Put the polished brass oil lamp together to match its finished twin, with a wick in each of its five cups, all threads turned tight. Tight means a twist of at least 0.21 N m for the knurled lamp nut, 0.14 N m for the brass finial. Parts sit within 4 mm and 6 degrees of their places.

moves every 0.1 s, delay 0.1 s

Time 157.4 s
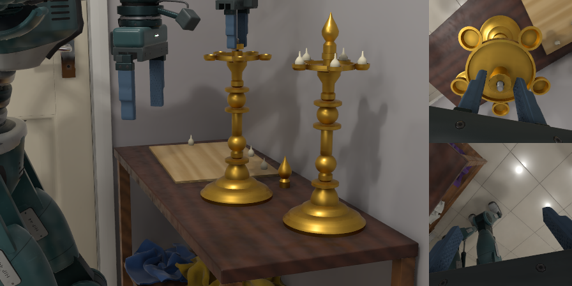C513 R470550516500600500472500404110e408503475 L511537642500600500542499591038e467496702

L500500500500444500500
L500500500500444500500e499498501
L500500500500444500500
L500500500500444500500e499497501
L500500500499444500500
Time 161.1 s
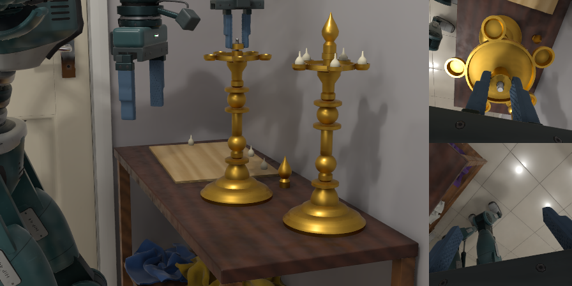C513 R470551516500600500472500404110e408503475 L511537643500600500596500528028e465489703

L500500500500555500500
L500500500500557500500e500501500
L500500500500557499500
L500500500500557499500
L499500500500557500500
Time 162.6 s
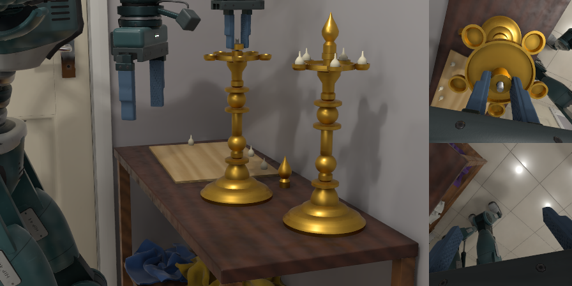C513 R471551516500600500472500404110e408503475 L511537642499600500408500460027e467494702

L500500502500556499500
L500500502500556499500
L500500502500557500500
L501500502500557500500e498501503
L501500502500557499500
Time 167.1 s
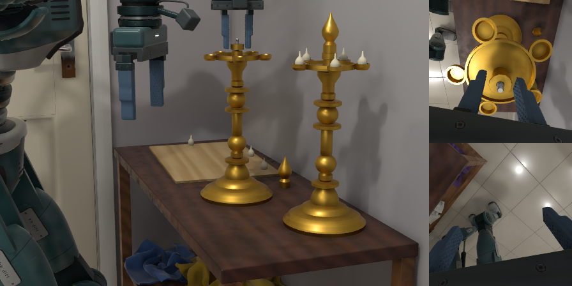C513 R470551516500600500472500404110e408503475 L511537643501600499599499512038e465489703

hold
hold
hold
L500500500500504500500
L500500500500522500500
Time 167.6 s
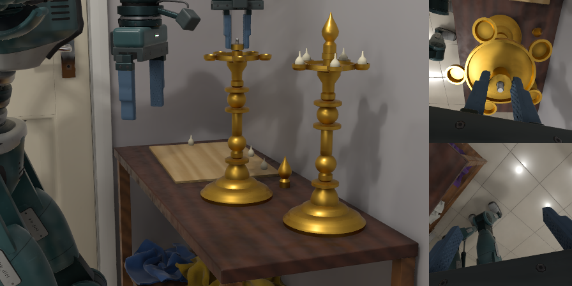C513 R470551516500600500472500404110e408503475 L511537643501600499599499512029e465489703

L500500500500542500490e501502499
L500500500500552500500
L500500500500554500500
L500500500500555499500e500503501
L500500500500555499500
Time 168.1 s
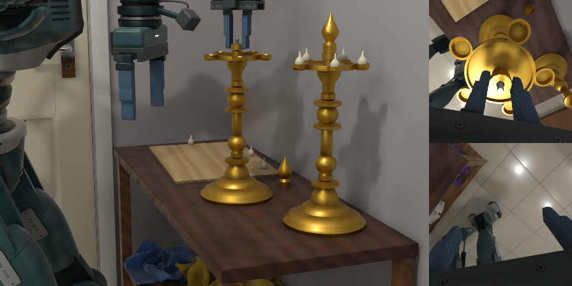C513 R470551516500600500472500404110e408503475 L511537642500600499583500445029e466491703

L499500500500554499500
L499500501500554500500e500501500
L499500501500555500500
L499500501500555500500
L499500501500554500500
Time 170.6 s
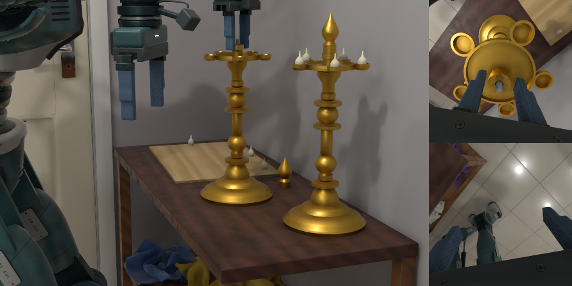C513 R470551516500600500472500404110e408503475 L511537643501600500567499575038e467496702

L500500500500496500500
L500500500500477500500
L500500500500456500500
L500500500500446500500
L500500500500444500500
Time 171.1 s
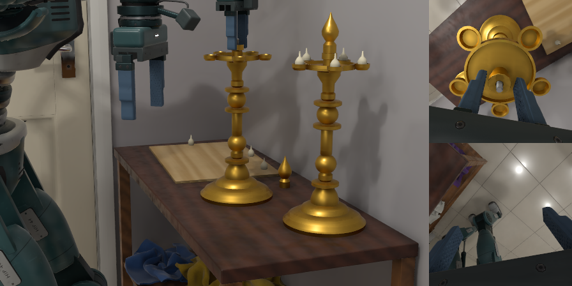C513 R470550516500600500472500404110e408503475 L511537643501600500541500591038e467496702

L500500500500444500500e499496501
L500500500500444500500
L500500500500444500500
L500500500499444501500
L500500500499444501500e499496501
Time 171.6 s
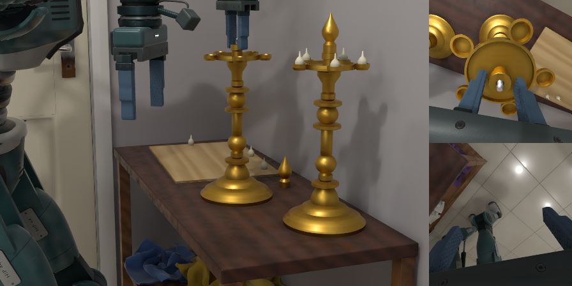C513 R470551516500600500472500404110e408503475 L511537643500600501443500582038e467496702

L500500501500444500500
L500500500501444500500
L500500500500444500500
L500500500499444500500e500497500
L500500500499444500500
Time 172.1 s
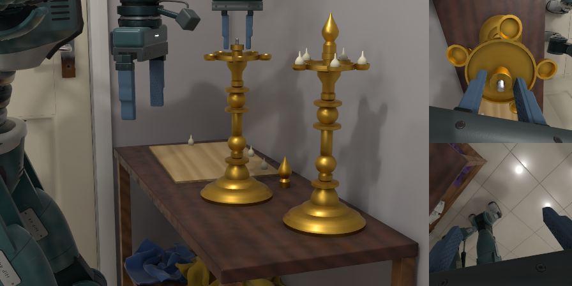C513 R470551516500600500472500404110e408503475 L511537643500600501400500494038e467495702

L500500500500444501500
L500500500500444501500
L500500499500444501500e500496499
L499500500500444500500
L500500500500444500500
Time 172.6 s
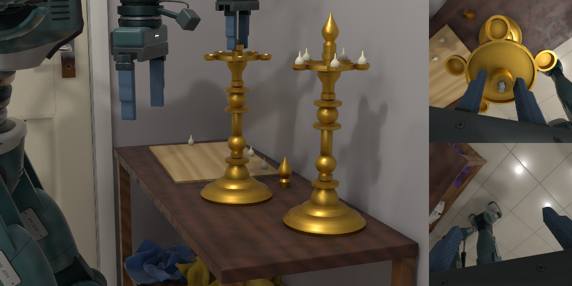C513 R470551516500600500472500404110e408503475 L511537643499600500454500411038e466493702

L500500500500444500500e499497501
L500500500500444500500
L500500500500444500500
L500500500499444500500e498495502
L500500500499444500500
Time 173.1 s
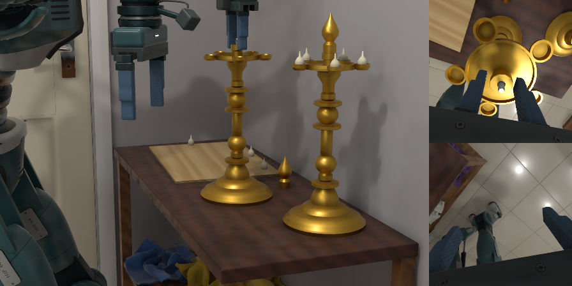C513 R470551516500600500472500404110e408503475 L511537643500600500552500415038e466492703

L500500500500444500500
L500500500500444501500
L500500500500444501500e499495500
L500500500500447500500
L500500500500467500500
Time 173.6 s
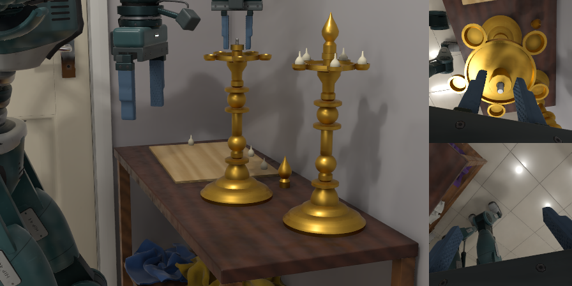C513 R470550516500600500472500404110e408503475 L511537643500600500600500500038e465490703

L500500500500488500500
hold
hold
L500500500500500500484
hold
hold
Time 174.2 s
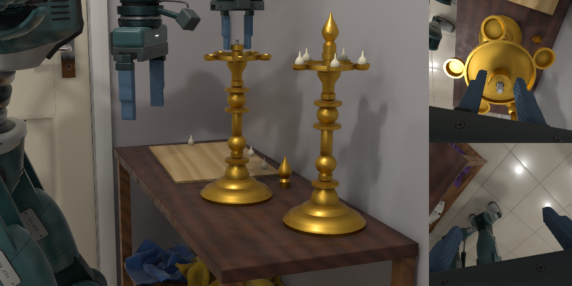C513 R470551516500600500472500404110e408503475 L511537643500600500595500530038e465489703

hold
hold
hold
L500500500500504500500
L500500500500523500500
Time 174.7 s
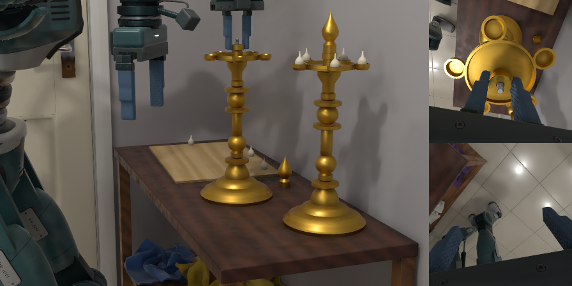C513 R470551516500600500472500404110e408503475 L511537643500600500596500529029e465489703

L500500500500544499490
L500500500500554499500e500503501
L500500500500556500500
L500500500500556500500
L500500500500556500500e500501500
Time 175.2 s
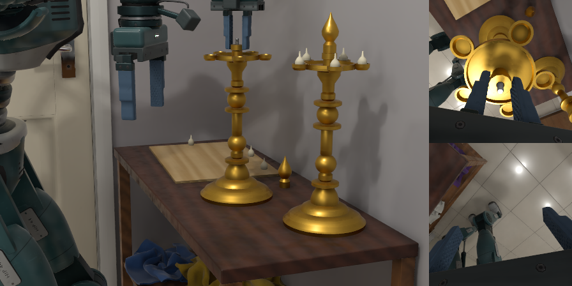C513 R470551516500600500472500404110e408503475 L511537643500600500586500449029e466491703

L499500500500556500500
L499500500500556499500
L499500500500557499500
L499500501500557500500e501502499
L499500501500556500500
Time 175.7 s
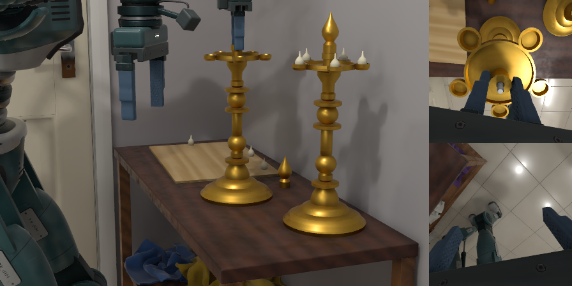C513 R471551516500600500472500404110e408503475 L511537642500600500501500400029e466493702

L499500501500556500500
L499500501500556500500e501502499
L499500502500556500500
L499500502500556500500
L499500502501556500500e500501500
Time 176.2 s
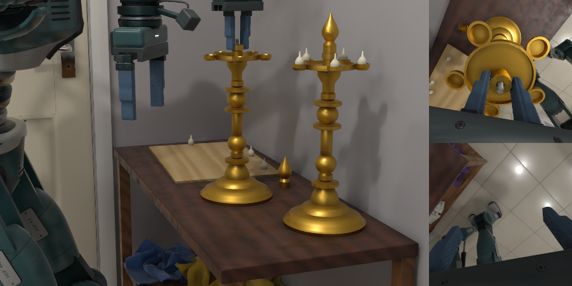C513 R470551516500600500472500404110e408503475 L511537642500600499415499448029e466494702

L500500502501556500500
L500500502501556499500
L500500503500556499500
L500500503500556499500e500501501
L501500502501556499500
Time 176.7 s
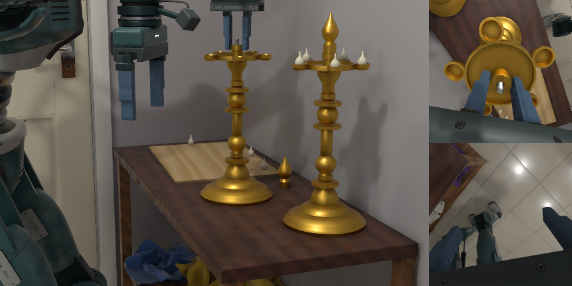C513 R470551516500600500472500404110e408503475 L511538642499600500411500546029e467496702

L501500502501556499500
L501500502500556499500e499500502
L501500502500556499500
L501500502500556499500
L501500502500556499500
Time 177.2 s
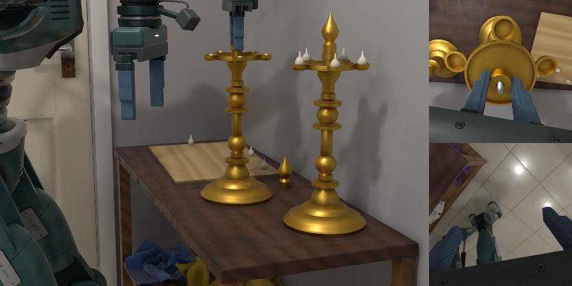C513 R470551516500600500472500404110e408503475 L511538642500600500494500600029e467496702

L502500501500556499500e500499500
L502500501500552499510
L501500501500533499509
L501500501500512500500
L500500500500502500500
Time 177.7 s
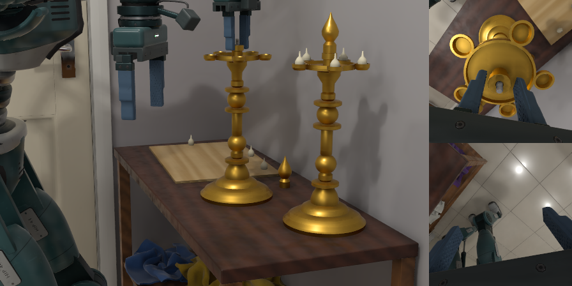C513 R470551516500600500472500404110e408503475 L511538643501600500568500574038e467497702

L500500499500496500500
L500500500500477500500
L500500500500456500500
L500500500500446500500e499497501
L500500500500444500500
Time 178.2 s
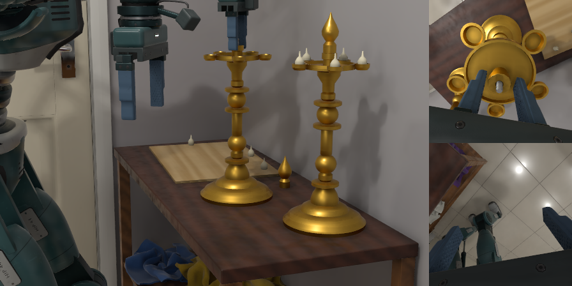C513 R470551516500600500472500404110e408503475 L511538643500600500531500595038e467497702

L500500500500444500500
L500500500500444500500e499497501
L500500500500444501500
L500499500500444501500
L500500500500444500500
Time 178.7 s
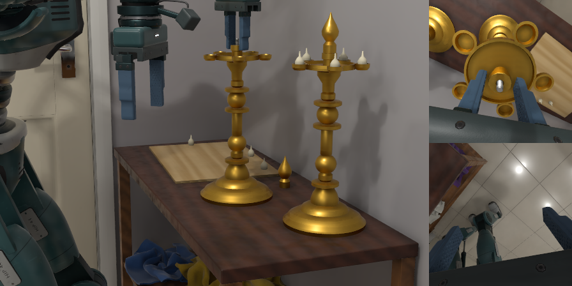C513 R470550516500600500472500404110e408503475 L511538643500600501435499576038e467495702

L500500500500444500500e499497501
L500500500500444500500
L500500500500444500500
L500500500500444500500e499497501
L500500500499444500500
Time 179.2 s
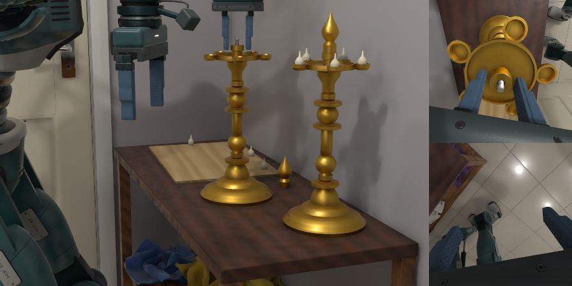C513 R470551516500600500472500404110e408503475 L511538643500600501401500484038e467495702

L500500500499444500500
L500500500500444501500
L500500500500444501500e500494499
L500500500500444500500
L500500500500444500500
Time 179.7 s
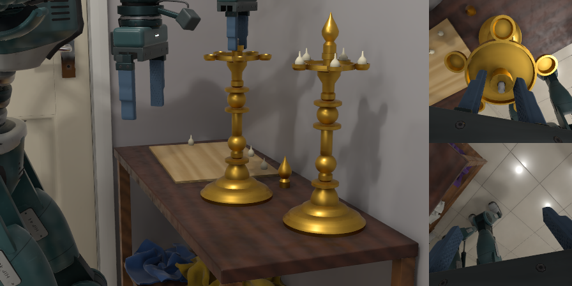C513 R471550516500600500472500404110e408503475 L511538643499600500463500407038e466493702

L500501500500444500500
L500500500500444500500
L500500500500444500500e498495502
L500500500499443500500
L500500500499444500500
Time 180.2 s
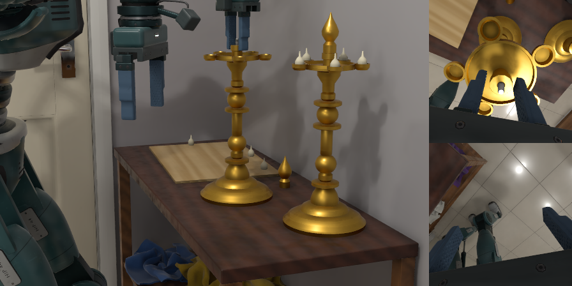C513 R470550516500600500472500404110e408503475 L511538643500600500560500420038e466492703

L500500500500444501500
L500500500500444501500e499495500
L500500500500444500500
L500500500500448500500
L500500500500467500500
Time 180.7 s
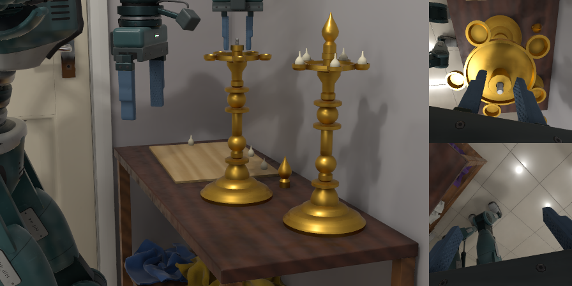C513 R470551516500600500472500404110e408503475 L511538643500600500599500510038e466490703

L500500500500487500500
hold
hold
L500500500500501500483
hold
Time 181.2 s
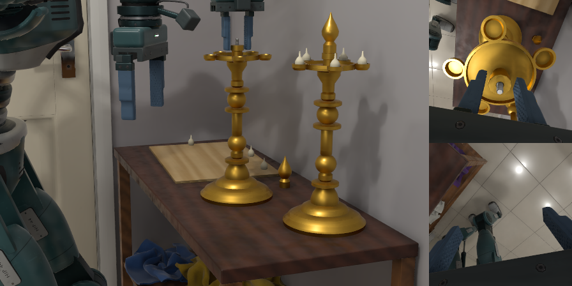C513 R470551516500600500472500404110e408503475 L511538643500600500595500530038e466490703

hold
hold
L500500500500504500500
L500500500500523500500e500497499
L500500500500543500500
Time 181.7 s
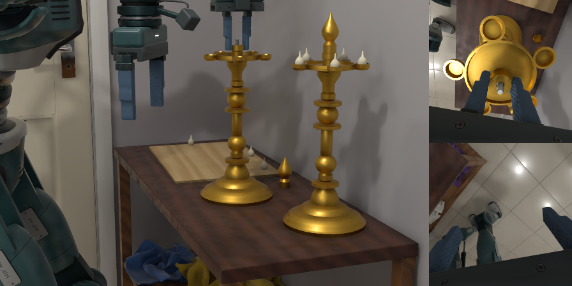C513 R470551516500600500472500404110e408503475 L511538643500600500597500524029e466490703

L500500500500553499500
L500500500500556499500
L500500500500557500500
L500500500500556500500e500501500
L499500500500556500500
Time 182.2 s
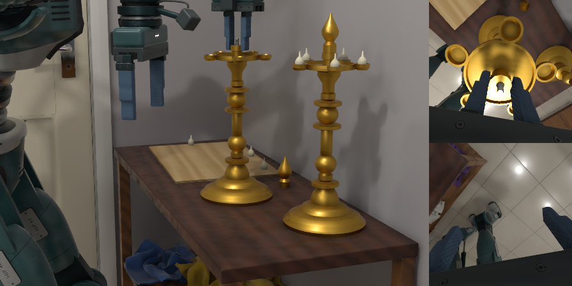C513 R470551516500600500472500404110e408503475 L511538643500600500574500433029e466492703

L499500500500556500500
L499500500500556500500
L499500501500557500500e499502502
L499500501500557500500
L499500501500556500500
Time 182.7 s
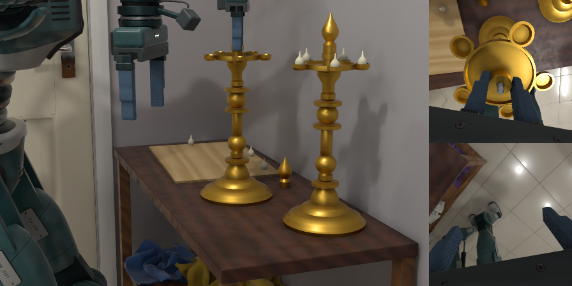C513 R471551516500600500472500404110e408503475 L511538642500600500480500402029e466493702

L499500501500556500500
L499500502500556500500e499501502
L499500502500556500500
L499500502500556500500
L500500502501556499500
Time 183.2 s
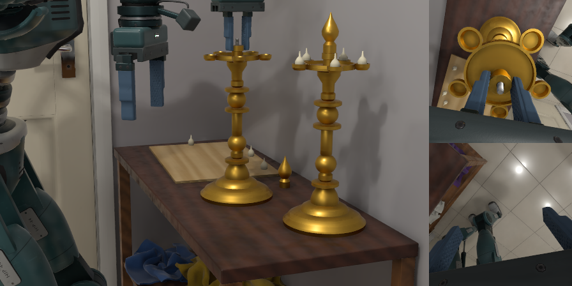C513 R470551516500600500472500404110e408503475 L511538642499600500406499466029e467494702

L500500502501556499500e500500500
L500500502501556499500
L500500502500556499500
L501500502500556499500
L501500502500553499500e499500502
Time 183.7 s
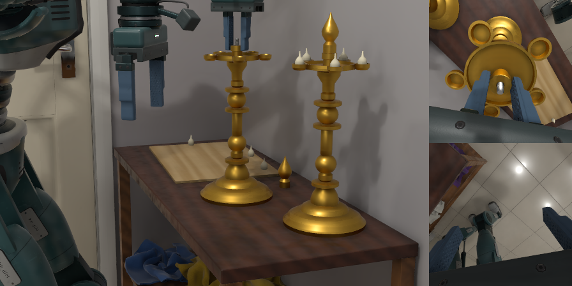C513 R470551516500600500472500404110e408503475 L511538642500600500423500563029e467496702

L501500502500541499500
L501500502500528499500
L501500502500521500500
L501500502500519500500
L501500502500519499500
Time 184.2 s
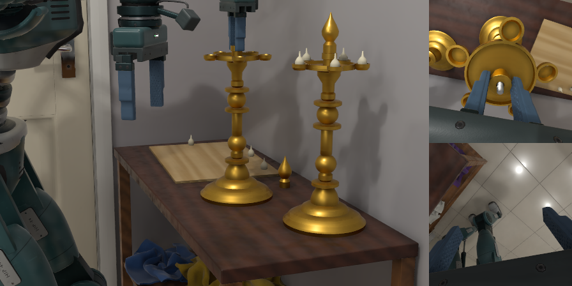C513 R470551516500600500472500404110e408503475 L511538642500600500473500596029e467496702

L501500502500519499500
L501499501500519500500
L501499501501518500500
L501499501500511499500
L501500501500504499500
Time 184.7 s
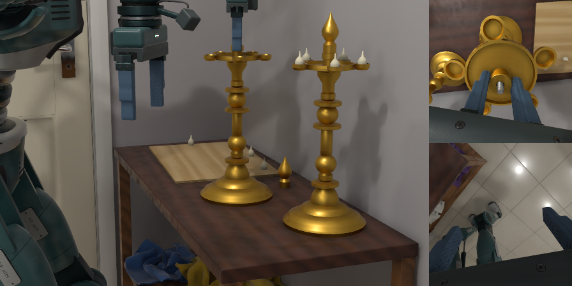C513 R470551516500600500472500404110e408503475 L511538642500600500506500600030e467497702

L500500501500501500500
hold
L500500501500502500500
L500500501500508500500e499496501
L500500501500515500500
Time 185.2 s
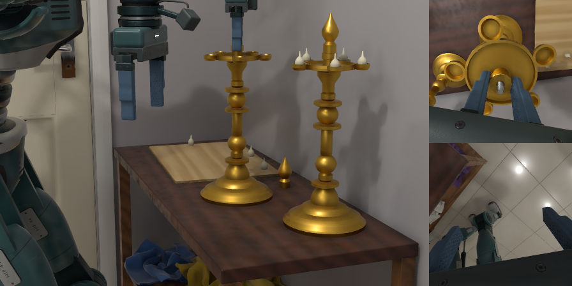C513 R470551516500600500472500404110e408503475 L511538642500600500509500600030e467497702

L500500501501518500500
L500500501500518500500
L500500501500512500500
L500500501500504500490
hold
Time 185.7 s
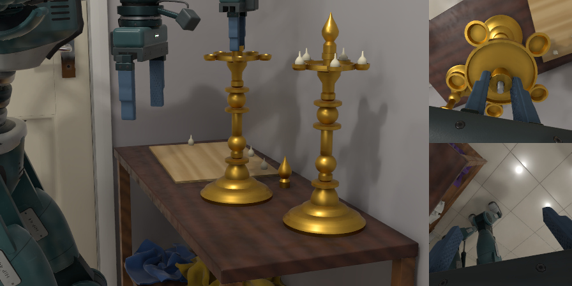C513 R470551516500600500472500404110e408503475 L511538642500600500535500594029e467497702

hold
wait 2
L500500501500507500500
L500500501501515500500
L500500501501518500500
L500500501500517500500
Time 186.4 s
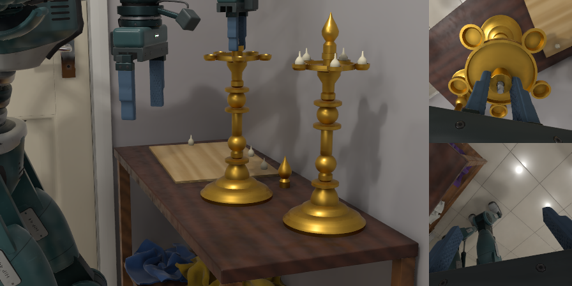C513 R470551516500600500472500404110e408503475 L511538642500600500548500588028e467497702

L500500501500512500500
hold
hold
L500500501500501500511
hold
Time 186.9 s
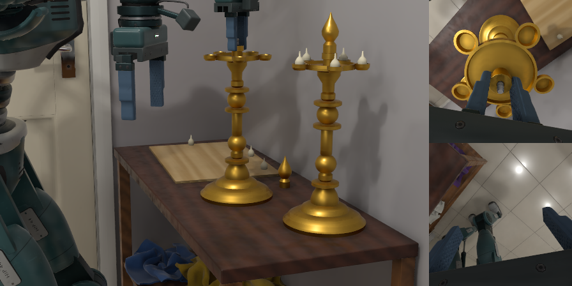C513 R470551516500600500472500404110e408503475 L511538642500600500559500581027e467497702

hold
hold
L500500500500497500500
L500500500500480500500
L500500500500463500500e499496501
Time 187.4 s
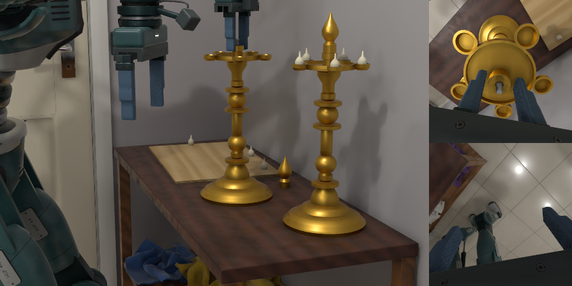C513 R470551516500600500472500404110e408503475 L511538643500600500555500583038e467497702

L500500500500455500500
L500499500500453500500
L500500500500452500500
L500500500500452501500
L500500500500453501500e500496499
